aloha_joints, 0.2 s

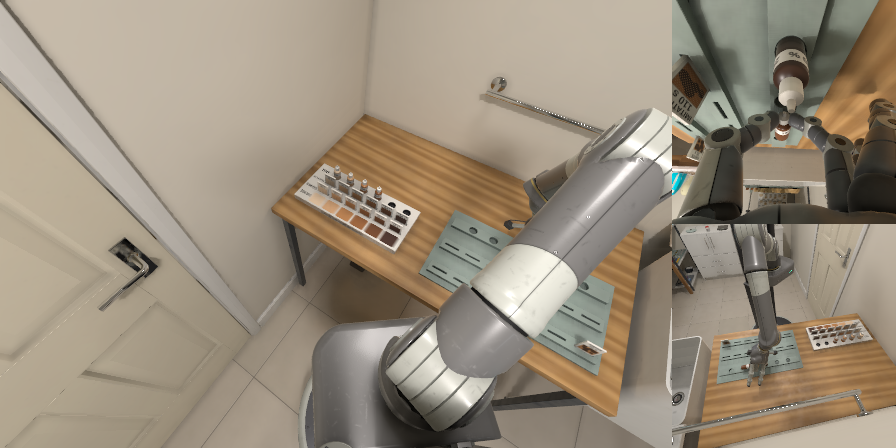R joints 54 56 10 93 -73 50 25, 376 -530 51, -29 -38 -88, 79 -61 0, 10, tips 0 -18 175, 30 114 166, 0 15 177, -30 115 165. Torso joints 797. Base. Camera 10 150 893, 55 -5 -84, -9 -100 0
[0.950, 0.980, 0.172, 1.619, -1.275, 0.868, 0.430, 0.06, 0.000, -0.018, 0.175, 0.030, 0.114, 0.166, 0.000, 0.015, 0.177, -0.030, 0.115, 0.165, 0.797, 0.000, 0.000, 0.000]

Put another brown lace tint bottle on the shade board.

[0.969, 0.961, 0.198, 1.628, -1.289, 0.892, 0.419, 0.00, 0.000, -0.004, 0.170, 0.030, 0.106, 0.171, 0.000, -0.005, 0.169, -0.030, 0.107, 0.170, 0.797, 0.000, 0.000, 0.000]
